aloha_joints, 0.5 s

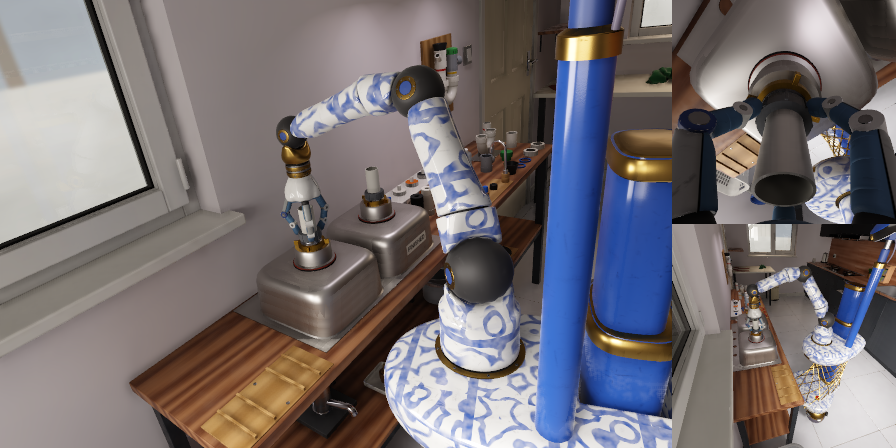R joints -119 -31 -132 89 -24 70 170, 491 -219 209, 1 1 -100, -100 -2 -1, 51, tips 0 -33 146, 28 17 146, -31 18 147. Torso joints 468. Base. Camera -7 678 688, 39 -82 -42, -92 -36 -14
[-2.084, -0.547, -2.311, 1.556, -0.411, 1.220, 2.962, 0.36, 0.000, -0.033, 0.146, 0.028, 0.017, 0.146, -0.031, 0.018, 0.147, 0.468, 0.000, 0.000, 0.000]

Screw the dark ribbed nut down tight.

[-2.084, -0.548, -2.310, 1.554, -0.411, 1.221, 2.958, 0.44, 0.000, -0.039, 0.147, 0.033, 0.020, 0.147, -0.035, 0.021, 0.147, 0.468, 0.000, 0.000, 0.000]
